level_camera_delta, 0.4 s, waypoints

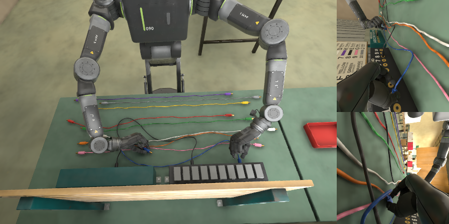R -130 794 255, 63 69 -35, 57 -10 82, 2, tips 15 34 124, 16 58 126, 7 44 69, -10 40 61, -21 39 55. L 283 749 208, -1 69 -72, 100 2 0, 9, tips 15 -29 124, 15 -64 125, 7 -43 74, -10 -40 66, -21 -39 60. Base. Camera 809, -3 87 50, 100 3 0

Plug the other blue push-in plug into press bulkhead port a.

R497500493497504503498t501505499i501493498m500500499r499502498l500500499 L500500500500500500499t500501500i499499500m500500500r500500499l500500500 B500500500
